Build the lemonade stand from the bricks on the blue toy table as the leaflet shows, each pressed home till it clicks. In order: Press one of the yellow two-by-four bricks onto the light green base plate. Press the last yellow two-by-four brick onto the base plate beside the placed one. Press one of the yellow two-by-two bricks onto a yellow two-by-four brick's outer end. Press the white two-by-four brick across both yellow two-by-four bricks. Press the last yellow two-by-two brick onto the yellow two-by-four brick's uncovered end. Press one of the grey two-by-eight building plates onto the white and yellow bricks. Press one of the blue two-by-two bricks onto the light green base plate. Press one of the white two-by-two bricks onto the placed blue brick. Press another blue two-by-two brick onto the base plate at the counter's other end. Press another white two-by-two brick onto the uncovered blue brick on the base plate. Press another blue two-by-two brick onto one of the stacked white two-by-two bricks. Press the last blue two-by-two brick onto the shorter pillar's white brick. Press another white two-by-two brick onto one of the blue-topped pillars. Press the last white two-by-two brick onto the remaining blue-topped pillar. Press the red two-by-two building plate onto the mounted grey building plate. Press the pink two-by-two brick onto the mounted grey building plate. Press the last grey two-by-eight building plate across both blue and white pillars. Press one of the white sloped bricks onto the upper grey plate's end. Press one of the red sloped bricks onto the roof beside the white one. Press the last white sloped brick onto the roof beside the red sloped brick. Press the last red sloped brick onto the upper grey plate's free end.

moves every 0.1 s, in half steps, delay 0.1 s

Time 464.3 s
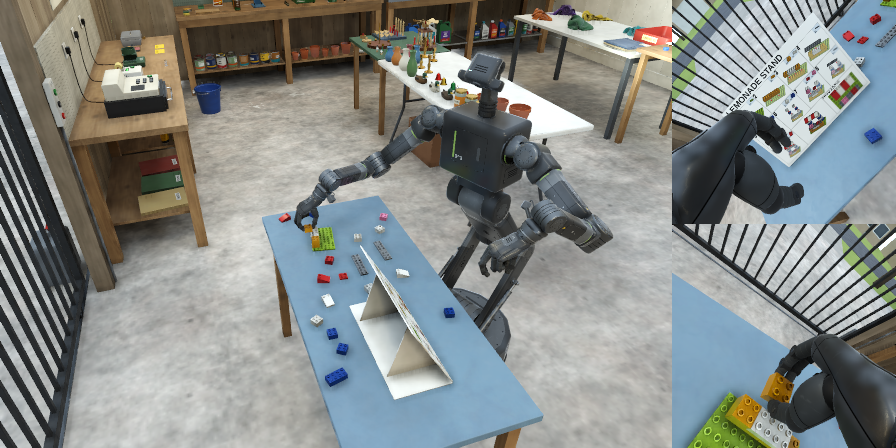C534 R467791678500600500403500477026t515525624i523566625m506566625r490542557l478541552e541754740 L616738535500600500600500505047t515485624i524422625m507423625r490460566l479461559e696729568

R519522609501516498500
R512534575501512498500
R507534541
R502520517
R499504504501502498500
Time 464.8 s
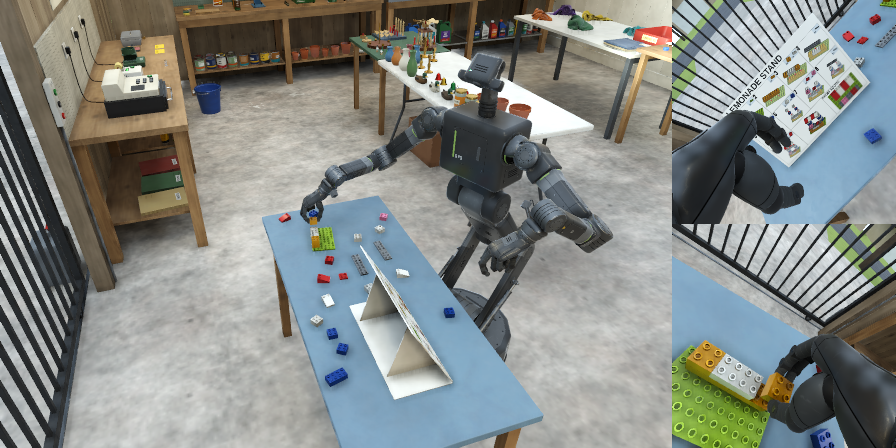C534 R470797698500600500401500487026t515525624i523566625m506566625r489542556l478542551e550755758 L616738536500600500600500505047t515485624i524422625m507423625r490460566l479461559e696729568

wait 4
R500500500
hold
hold
hold
R500512497502496501500
R501524496506494502500
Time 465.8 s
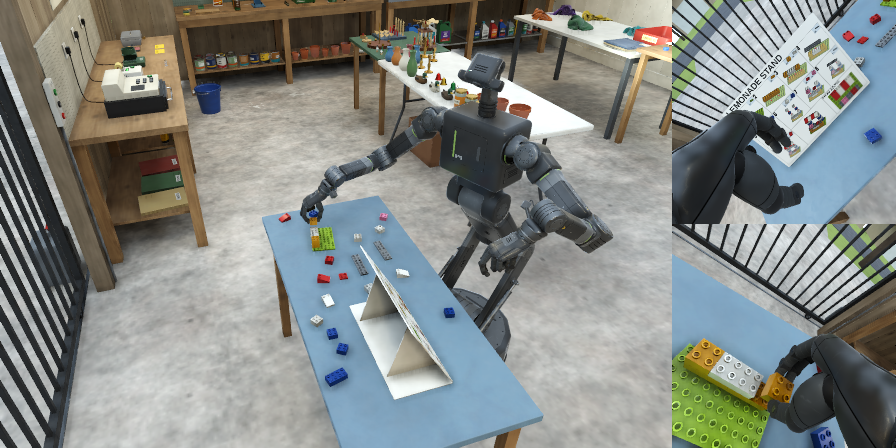C534 R470797698500600500401500488026t515525624i523566625m506566625r489542556l478542551e550755757 L616738535500600500600500505047t515485624i524422625m507423625r490460566l479461559e696729568

R502528494
R499520494
R500512497
R500508500
R502508501
